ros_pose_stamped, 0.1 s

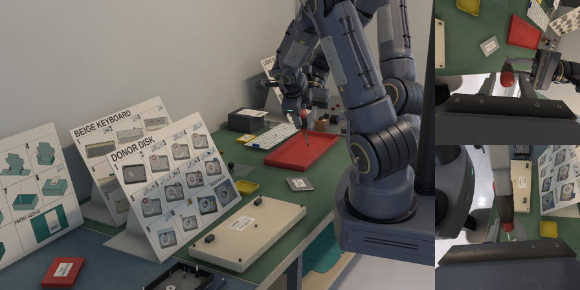R 330 -226 230, 0 71 -71, 100 0 1, 27. L 330 -172 282, 0 -67 -75, 0 -75 67, 48. Base. Camera -45 1360 754, 36 -87 -34, -93 -37 -2
right_pose: {position: {x: 0.3297, y: -0.2261, z: 0.2298}, orientation: {x: -0.653, y: -0.655, z: -0.271, w: 0.268}}
right_gripper: {position: 0.0266}
left_pose: {position: {x: 0.3302, y: -0.1720, z: 0.2819}, orientation: {x: 0.934, y: -0.002, z: -0.001, w: 0.357}}
left_gripper: {position: 0.0478}
base: {forward: 0.0000, left: 0.0000, turn_left: 0.000}

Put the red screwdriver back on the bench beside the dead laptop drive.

right_pose: {position: {x: 0.3296, y: -0.2338, z: 0.1974}, orientation: {x: -0.615, y: -0.712, z: -0.223, w: 0.255}}
right_gripper: {position: 0.0003}
left_pose: {position: {x: 0.3310, y: -0.1331, z: 0.3171}, orientation: {x: 0.939, y: -0.005, z: 0.007, w: 0.344}}
left_gripper: {position: 0.0481}
